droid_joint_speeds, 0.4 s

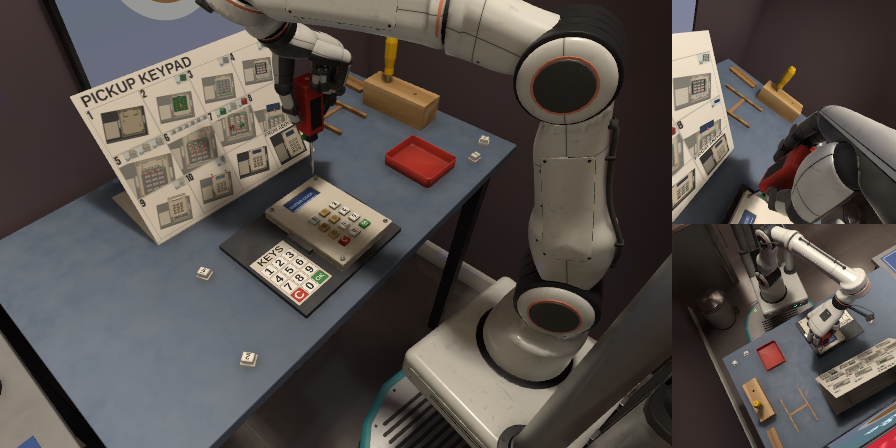R joints -27 11 82 -76 120 64, 570 109 1065, 0 0 -100, 19 -98 0, 36, tips 22 38 176, 34 96 178, 8 93 178, -14 61 79, -31 60 72. Torso joints 380. Base. Camera -52 531 1542, 54 -43 -73, -61 -79 1

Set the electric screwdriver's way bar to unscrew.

[0.01, -0.02, 0.03, 0.01, -0.02, 0.02, 0.85, 0.000, 0.000, 0.000, 0.000, 0.000, 0.000, 0.000, 0.000, 0.000, 0.000, 0.000, 0.000, 0.000, 0.000, 0.000, 0.000, 0.000, 0.000, 0.000]
